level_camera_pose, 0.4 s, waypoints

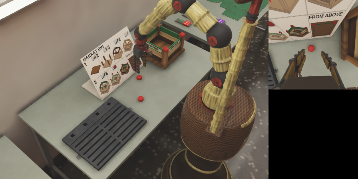R 39 1385 1436, 1 100 1, 69 -1 72, 63. Base. Camera 2306, 0 75 67, 100 0 0
R510846609501600501569499572063 B500500500

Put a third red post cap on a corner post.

R507857607500600501570500571063
